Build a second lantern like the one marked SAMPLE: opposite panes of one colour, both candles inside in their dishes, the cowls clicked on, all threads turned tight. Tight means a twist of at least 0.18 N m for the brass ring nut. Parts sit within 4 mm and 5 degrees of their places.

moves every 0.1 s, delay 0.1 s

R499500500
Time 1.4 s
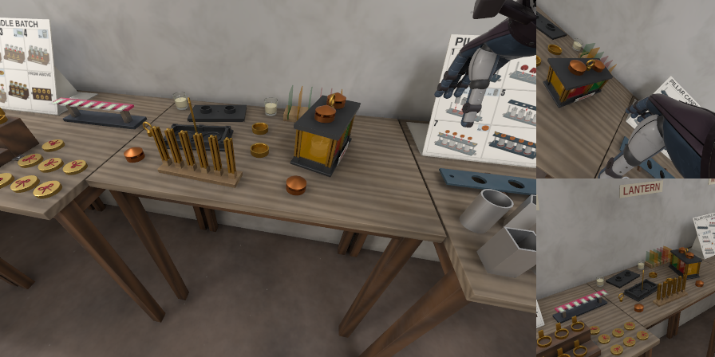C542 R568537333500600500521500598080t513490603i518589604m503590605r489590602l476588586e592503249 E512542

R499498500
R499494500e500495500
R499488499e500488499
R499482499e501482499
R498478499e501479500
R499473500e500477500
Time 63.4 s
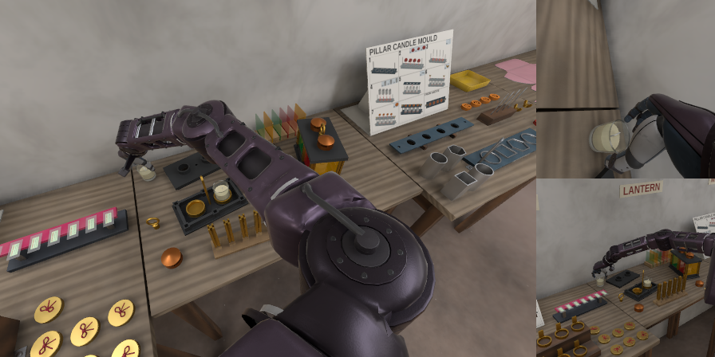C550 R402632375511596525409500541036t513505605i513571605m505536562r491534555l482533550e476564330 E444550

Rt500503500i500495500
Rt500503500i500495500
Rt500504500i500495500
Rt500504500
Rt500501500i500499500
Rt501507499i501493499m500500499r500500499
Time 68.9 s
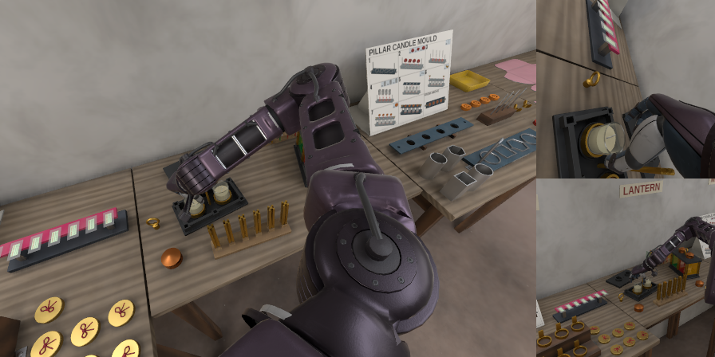C550 R447626342510596524409499541038t513505604i512574606m505537562r492534553l482534548e521554343 E444550

R500463499l500500501
R499451499
R500450499r500500501
R500456499l501499501
R500470499
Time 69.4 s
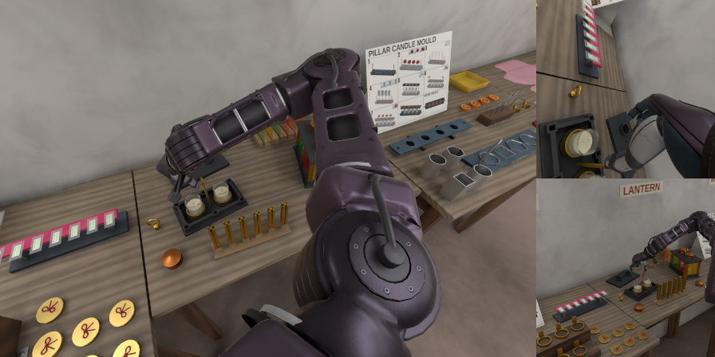C550 R447608342510596524409499541038t513505605i512573606m505537562r492534555l482534549e525548343 E444550

R499485498
hold
hold
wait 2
B500500494
B500500482
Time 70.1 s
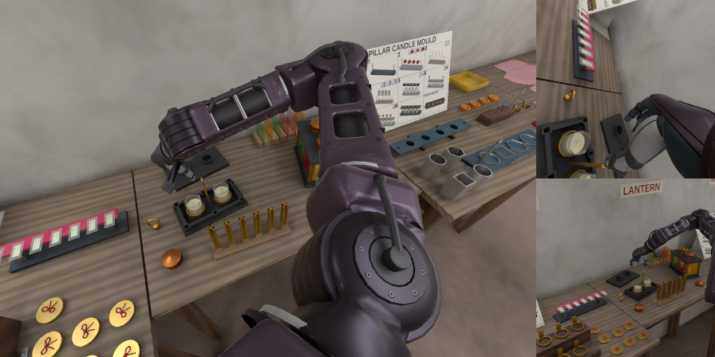C550 R447602341510596524409499541037t513505605i512573606m505537562r492534555l482533550e527545343 E444550

B499500469
R501499499 B499500457
B499500447
B499500438
B499500430
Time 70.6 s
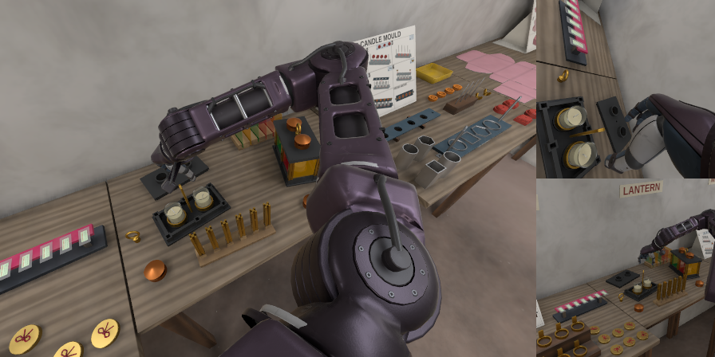C550 R447602341510596524409499541037t513505605i512573606m505537562r492534555l482533550e527545343 E444550

B499500425
B499500422
B498500420
B498500423
B499500427
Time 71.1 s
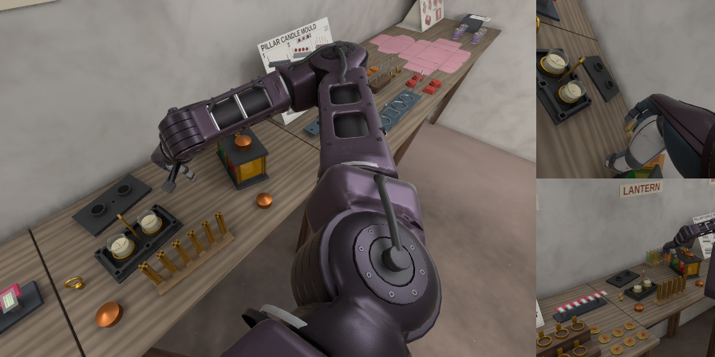C550 R447602341510596524409499541037t513505605i512573606m505537562r492534555l482533550e527545343 E444550

B499500431
B499500439
B499500449
B500500460
B500499473
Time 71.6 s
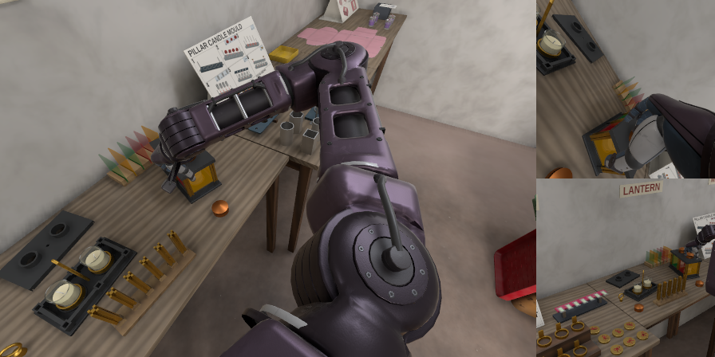C550 R447602341510596524409499541037t513505605i512573606m505537562r492534555l482533550e526545343 E444550

B500499487
hold
hold
hold
hold
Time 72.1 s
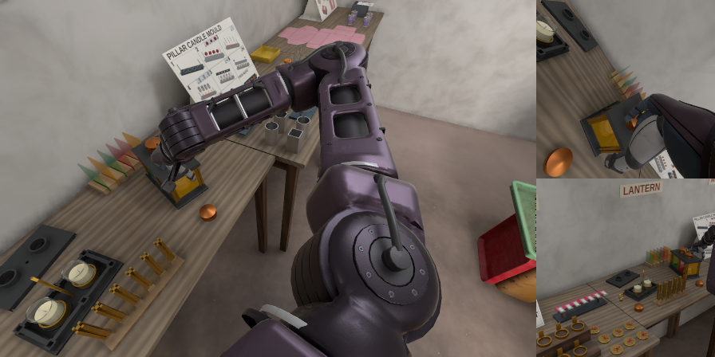C550 R447602341510596524409499541037t513505605i512573606m505537562r492534555l482533550e527545343 E444550

hold
E503500
E519500
E547500
E582500
E613500
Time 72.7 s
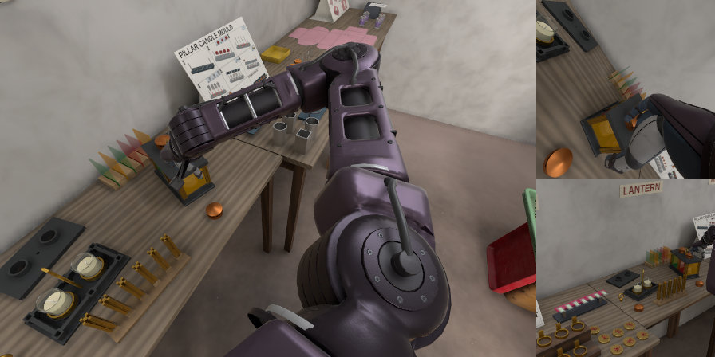C550 R454602345512596524412499547037t513505605i512573606m505537562r492534555l482533550e534545341 E448550

E635500
E643500
E637500
E618500
E587500
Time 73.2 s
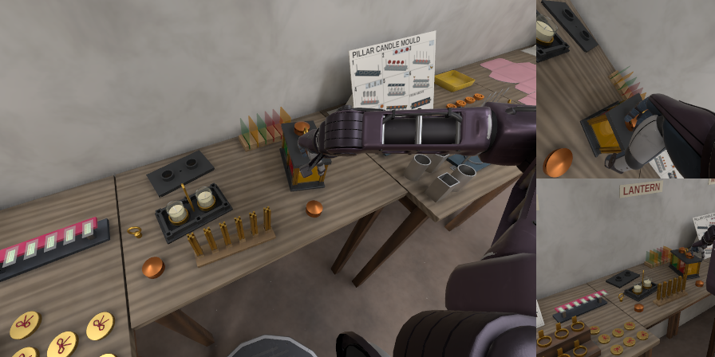C550 R534602347524596511460499592037t513505605i512573606m505537562r492534555l482533550e595545295 E487550

hold
hold
hold
hold
hold
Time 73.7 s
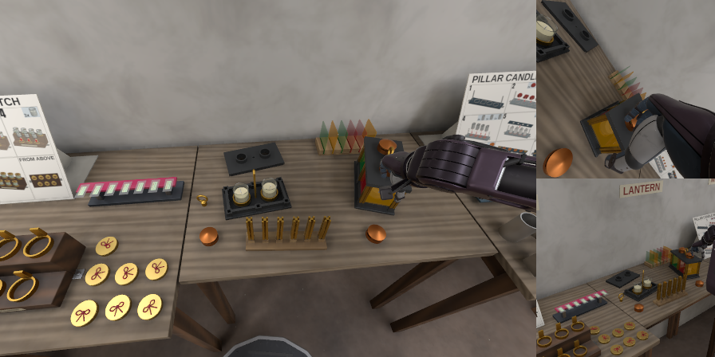C550 R567602331526596504489499599037t513505605i512573606m505537562r492534555l482533550e609545263 E504550

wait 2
R486503495500501501500t500508500i500493500
R471507490500503503500t500511500i500489500
R456510485499504504500t500511500i500490500
R449511483499505505500t500500499i500499500e480497535
R445513482499506506500t501506499i501494499r500500499l500500499e471490543
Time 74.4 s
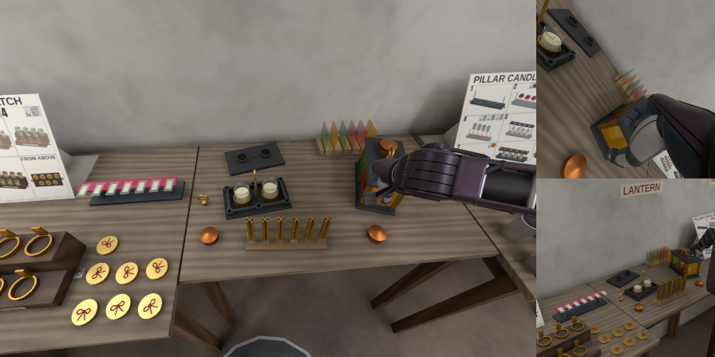C550 R558605328523597503492499600024t513514605i512564606m505537562r492534556l482533550e607546269 E504550

R446516482499506506500t500502500i500496500r499500500l500501500e464486546
R454517484499505505500l500501500e463488541
R466515488500503504500i500499500l500500501e467490531
R481509493500502502500t500508499i501491498m500500499r500500499l500500499
Rt500502500i500499500m500500501r501500500l500499500
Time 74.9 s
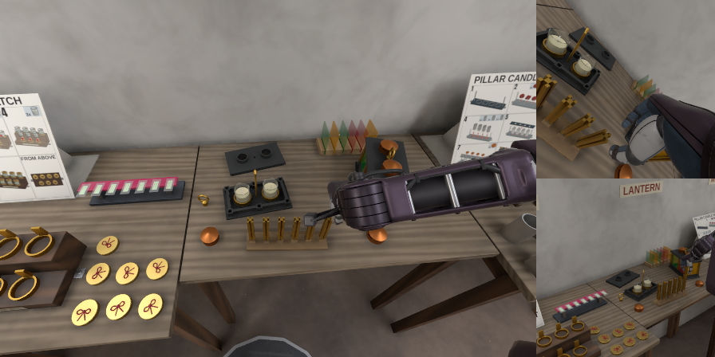C550 R535612320515599500501500600019t513517604i513560606m505537562r491534555l482533550e591541289 E504550

Rt500505499i500495499m500499500l500500499
R499500499t500498501i499504501m500500501l500500501
hold
R498503499t500503501i500497501e499500501
R499510499t500506500i500495500e495498504
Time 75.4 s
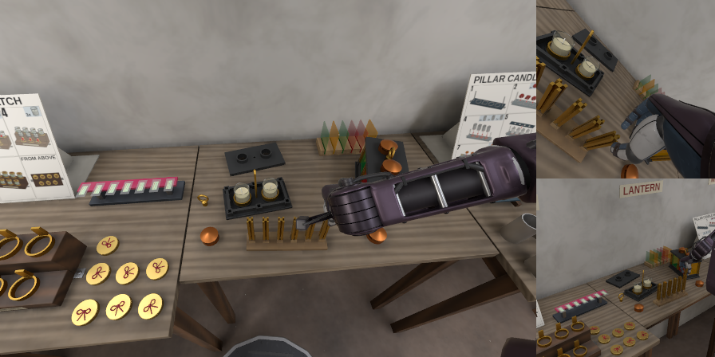C550 R533613320514599500502500600015t513520605i513558605m505537562r492534555l482533550e588541291 E504550

R499515499t500507500i500494500e493499506
R499514500t500506500i501493500
R499511500t500505500
Rt500505500i501493500
R499502499t500505498i500495498l501500499
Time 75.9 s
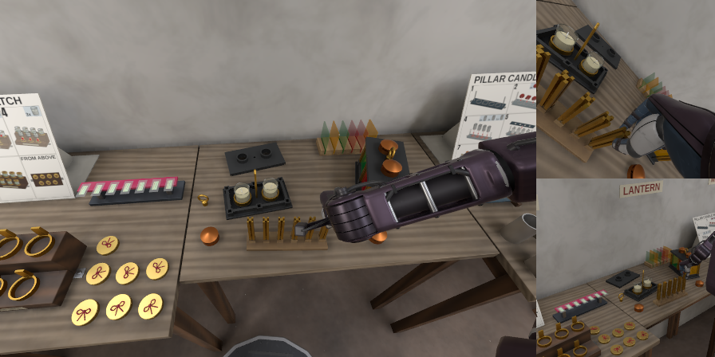C550 R533619320514599500502500600004t513527605i513551606m505537563r492534555l482533551e586542293 E504550

Rt501509497i501491497m500500497r500500498l501500498
Ri501492496
Rt501511497i502490497r500500497l500500498
R499493500m500500497l500500498
R499482499
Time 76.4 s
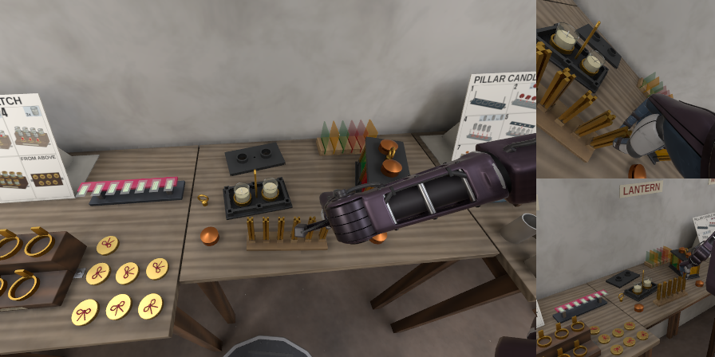C550 R533620319514599500502500600003t513528605i513549606m505537560r492534553l483533549e586542293 E504550

R495476507500499500500m500500497r500500498l500500498
R488480521500498500500
R481487535500497500500m500500497r499500498l500500498e483487510
R477494543500495500500e477491514
R475497547500494500500e478500515
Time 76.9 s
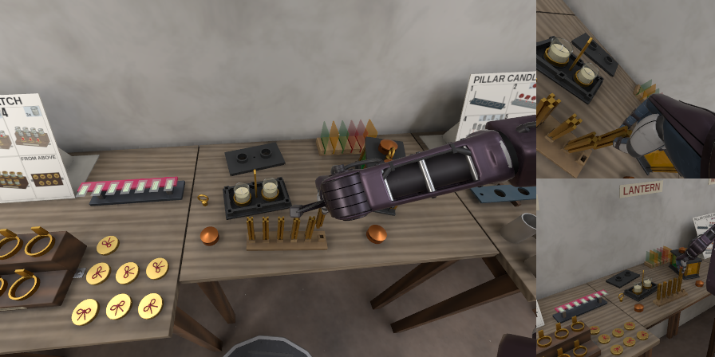C550 R529612327514599500499500600002t513528605i514550606m506537556r492534551l482533546e583536294 E504550

R475500547500494500500r500501499l500501499
R475501547501494500500
R475502547501494500500
R475502546501494500500
R475505545501494500500t502510498r500501499e468510514
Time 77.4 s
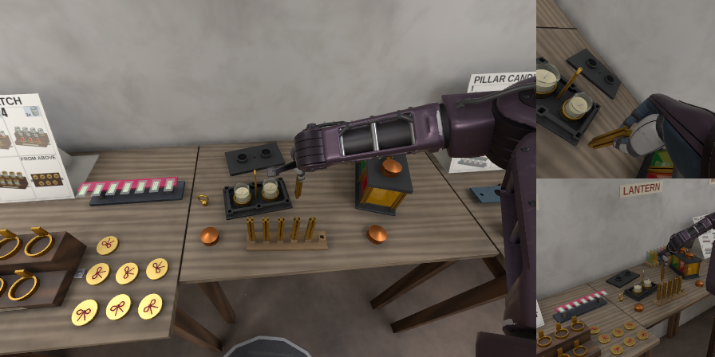C550 R518612350514599501490501599002t513528605i514550606m506537555r492535549l482534545e571538302 E504550

R477507541501495501500e469511512
R482509533501496500500
R488507521501497500500
R494504509
hold
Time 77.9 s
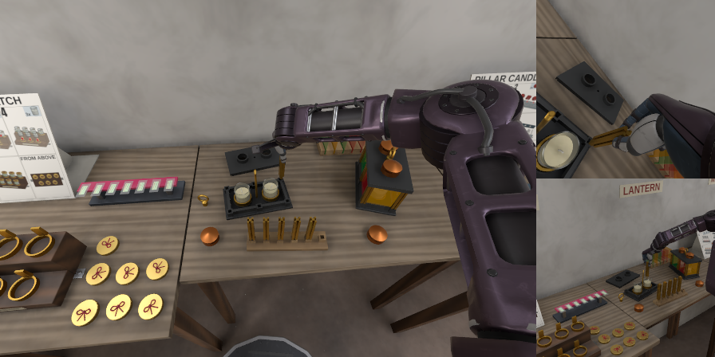C550 R509615368514599502482501598002t513528605i514550606m506537555r492535548l482534544e557544307 E504550

hold
hold
hold
hold
R500500498
hold
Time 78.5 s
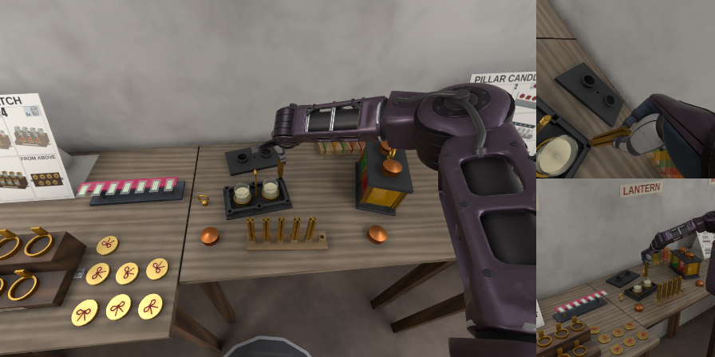C550 R508615369514599502481500598002t513528605i514550606m506537555r492535548l482534544e557544307 E504550

hold
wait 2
R499500499
R499500498500499500500
R499502498
R499504499
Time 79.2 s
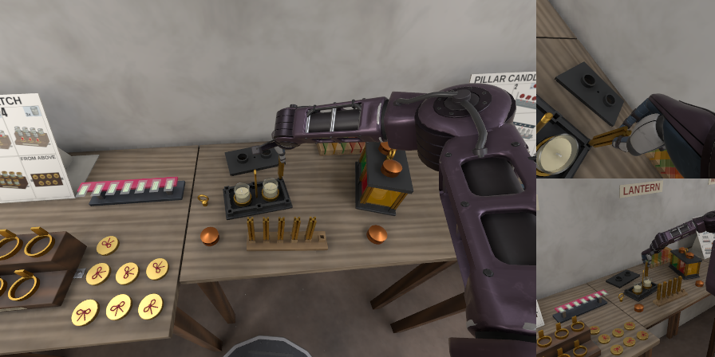C550 R508616369514599502481500598002t513528605i514550606m506537555r492535548l482534544e557544307 E504550

R499506499
R499506499
R499505499
R499505499
R499505499
